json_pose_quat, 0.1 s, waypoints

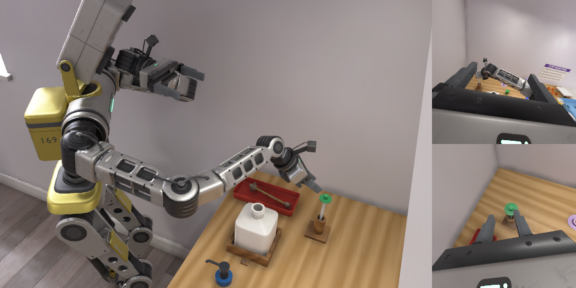R 698 -237 206, 70 -2 -71, 3 -100 6, 41. L 342 -126 502, 79 -60 -7, -60 -80 3, 110. Base. Camera 305 -1057 1020, 9 79 -61, 99 -12 0
{"right": {"position": [0.698, -0.237, 0.206], "rotation": [0.023, 0.925, 0.027, 0.378], "gripper": 0.041}, "left": {"position": [0.342, -0.126, 0.502], "rotation": [0.228, 0.697, -0.222, 0.642], "gripper": 0.110}, "base": [0.000, 0.000, 0.000]}

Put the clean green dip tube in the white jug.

{"right": {"position": [0.711, -0.252, 0.206], "rotation": [0.013, 0.924, -0.016, 0.381]}, "left": {"position": [0.342, -0.126, 0.501]}}
